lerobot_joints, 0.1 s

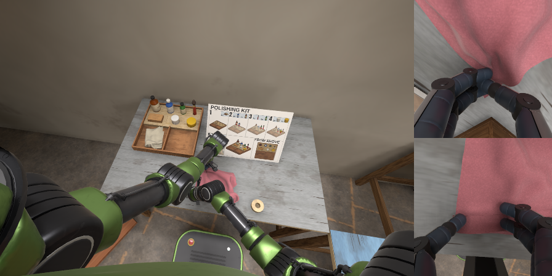R joints -47 -5 83 30 -53 107, 342 84 21, 21 -3 -98, 21 -97 7, 44, tips 0 -31 145, 12 30 146, -12 30 147. L joints -23 26 40 -17 -103 -21, 503 86 15, 4 3 -100, -69 72 -1, 0, tips 0 -1 140, 12 3 142, -12 4 144. Torso joints 786. Base. Camera 101 11 977, 52 8 -85, 16 -99 0
{"right_j1.pos": -46.6, "right_j2.pos": -4.8, "right_j3.pos": 83.1, "right_j4.pos": 30.2, "right_j5.pos": -52.5, "right_j6.pos": 106.7, "right_grip.pos": 35, "right_thumb_x.pos": 0.0, "right_thumb_y.pos": -31.1, "right_thumb_z.pos": 145.5, "right_index_x.pos": 11.5, "right_index_y.pos": 29.9, "right_index_z.pos": 146.3, "right_middle_x.pos": -11.5, "right_middle_y.pos": 29.9, "right_middle_z.pos": 146.5, "left_j1.pos": -22.8, "left_j2.pos": 26.4, "left_j3.pos": 40.4, "left_j4.pos": -17.4, "left_j5.pos": -102.6, "left_j6.pos": -20.8, "left_grip.pos": 0, "left_thumb_x.pos": 0.0, "left_thumb_y.pos": -0.6, "left_thumb_z.pos": 140.2, "left_index_x.pos": 11.5, "left_index_y.pos": 3.2, "left_index_z.pos": 142.3, "left_middle_x.pos": -11.5, "left_middle_y.pos": 4.3, "left_middle_z.pos": 143.9, "t1.pos": 785.9, "forward.pos": 0.0, "left.pos": 0.0, "turn_left.pos": 0.0}

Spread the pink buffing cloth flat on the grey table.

{"right_j1.pos": -46.6, "right_j2.pos": -4.8, "right_j3.pos": 83.1, "right_j4.pos": 30.1, "right_j5.pos": -52.5, "right_j6.pos": 106.8, "right_grip.pos": 35, "right_thumb_x.pos": 0.0, "right_thumb_y.pos": -31.7, "right_thumb_z.pos": 145.5, "right_index_x.pos": 11.5, "right_index_y.pos": 30.0, "right_index_z.pos": 146.3, "right_middle_x.pos": -11.5, "right_middle_y.pos": 30.0, "right_middle_z.pos": 146.5, "left_j1.pos": -22.8, "left_j2.pos": 26.4, "left_j3.pos": 40.4, "left_j4.pos": -17.4, "left_j5.pos": -102.5, "left_j6.pos": -20.7, "left_grip.pos": 0, "left_thumb_x.pos": 0.0, "left_thumb_y.pos": -21.6, "left_thumb_z.pos": 126.2, "left_index_x.pos": 11.5, "left_index_y.pos": 19.2, "left_index_z.pos": 132.3, "left_middle_x.pos": -11.5, "left_middle_y.pos": 23.9, "left_middle_z.pos": 131.3, "t1.pos": 786.0, "forward.pos": -0.1, "left.pos": -0.1, "turn_left.pos": 0.0}
